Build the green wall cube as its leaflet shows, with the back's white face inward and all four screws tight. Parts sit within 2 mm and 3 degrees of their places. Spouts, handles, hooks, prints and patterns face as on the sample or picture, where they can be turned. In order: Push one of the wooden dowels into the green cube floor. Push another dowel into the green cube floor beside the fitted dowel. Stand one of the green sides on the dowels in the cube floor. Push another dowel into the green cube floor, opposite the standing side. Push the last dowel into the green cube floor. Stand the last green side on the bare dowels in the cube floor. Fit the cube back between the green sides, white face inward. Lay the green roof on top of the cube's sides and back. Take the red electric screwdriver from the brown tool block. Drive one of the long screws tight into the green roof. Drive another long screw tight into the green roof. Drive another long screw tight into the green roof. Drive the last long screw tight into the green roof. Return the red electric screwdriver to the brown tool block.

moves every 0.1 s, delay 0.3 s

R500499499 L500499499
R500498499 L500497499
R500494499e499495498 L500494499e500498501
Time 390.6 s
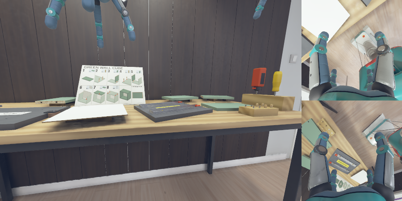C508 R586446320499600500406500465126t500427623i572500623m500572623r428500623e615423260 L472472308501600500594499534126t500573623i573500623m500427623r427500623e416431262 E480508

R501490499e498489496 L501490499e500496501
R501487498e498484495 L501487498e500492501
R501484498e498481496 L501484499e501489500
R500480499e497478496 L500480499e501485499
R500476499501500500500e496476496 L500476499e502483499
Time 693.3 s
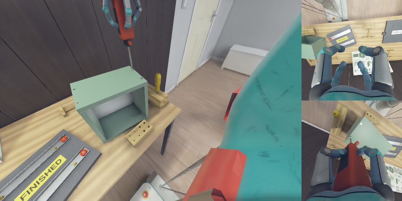C546 R477516349495600500412495452034t500476620i524500620m500523622r476500621e552470353 L401486224500600500495500400048t500531623i531500623m500470623r470500623e388435153 E454546

R502518501
hold
R502518500
R502518501
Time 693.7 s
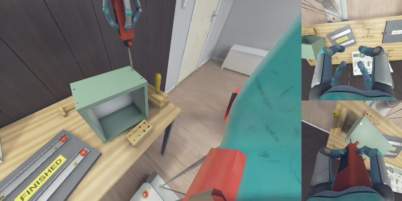C546 R477517349495600500412495452034t500476620i524500620m500523622r476500621e552470353 L401486224500600500495500400048t500531623i531500623m500470623r470500623e388435153 E454546

R502518501
R502518501
R502519500
hold
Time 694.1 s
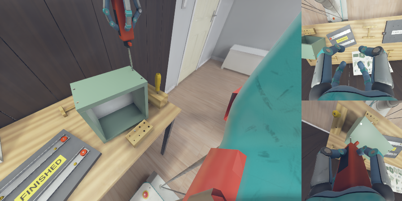C546 R477517349495600500412495452034t500476620i524500620m500523622r476500621e552471353 L401486224500600500495500400048t500531623i531500623m500470623r470500623e388435153 E454546

hold
R502518501
R502518501
R502519501
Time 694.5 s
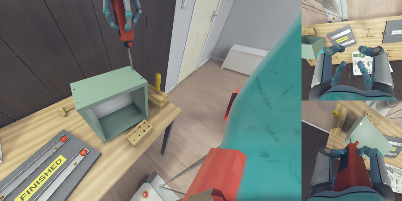C546 R477518349495600500412495452034t500476620i524500620m500523622r476500621e552471353 L401486224500600500495500400048t500531623i531500623m500470623r470500623e388435153 E454546

hold
hold
hold
R502519501
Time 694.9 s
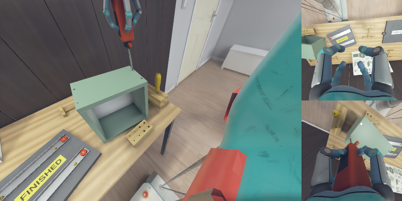C546 R477518349495600500413495452034t500476620i524500620m500523622r476500621e552471353 L401486224500600500495500400048t500531623i531500623m500470623r470500623e388435153 E454546

hold
hold
hold
R502519501
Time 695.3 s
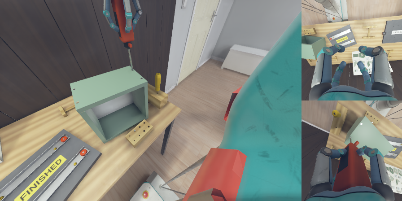C546 R477518349495600500413495452034t500476620i524500620m500523622r476500621e552471353 L401486224500600500495500400048t500531623i531500623m500470623r470500623e388435153 E454546

hold
hold
hold
R502519501
